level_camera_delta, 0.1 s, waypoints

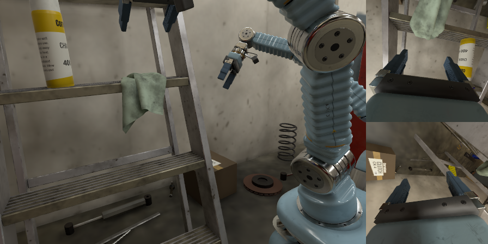R 180 86 980, -51 82 -26, -35 -48 -81, 94. L -79 -94 531, -38 57 73, -89 0 -46, 94. Camera 794, -1 26 97, 100 5 0

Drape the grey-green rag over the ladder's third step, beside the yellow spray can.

R495501504500499503500 L500500500
